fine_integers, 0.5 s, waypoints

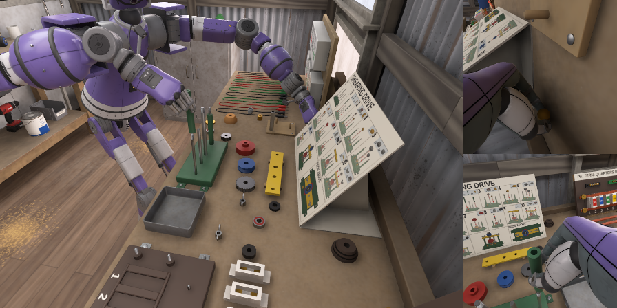R 523 -181 242, 8 57 -82, 99 -14 0, 6, tips 15 31 125, 16 59 124, 6 45 62, -10 43 56. L 730 331 15, 74 35 -57, -36 93 11, 6, tips 15 -31 124, 15 -61 125, 7 -44 64, -10 -42 56. Base. Camera 970 -607 529, -49 66 -58, 81 59 0
52269,-18146,24241,-20131,-17535,-6350,576,1502,3116,12452,1583,5876,12446,649,4507,6241,-1011,4328,5591,72968,33060,1530,-3408,21712,3240,647,1537,-3086,12395,1548,-6074,12515,657,-4392,6368,-1012,-4240,5639,0,0,0

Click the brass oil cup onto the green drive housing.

52260,-18136,24212,-20182,-17532,-6365,0,1620,4192,12031,1722,4956,12118,644,4513,6241,-1010,4337,5594,70764,32678,6530,-3230,21713,3155,0,1626,-4177,12109,1730,-5018,12199,656,-4495,6298,-1010,-4327,5552,2,3,-2
